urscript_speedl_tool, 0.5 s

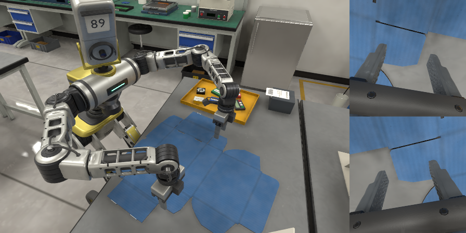R -12 656 381, 3 100 5, 56 -6 82, 60. L 204 657 695, -4 100 -5, 57 6 82, 60. Base. Camera 702, 0 64 77, 100 -1 0

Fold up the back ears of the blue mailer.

speedl(in_tool([0.000, 0.002, 0.045, 0.00, 0.00, 0.00]), a=5) # right
rq_move(115) # right
speedl(in_tool([-0.002, 0.000, 0.045, 0.00, 0.00, 0.00]), a=5) # left
rq_move(115) # left
set_base([0.000, 0.000, 0.000])
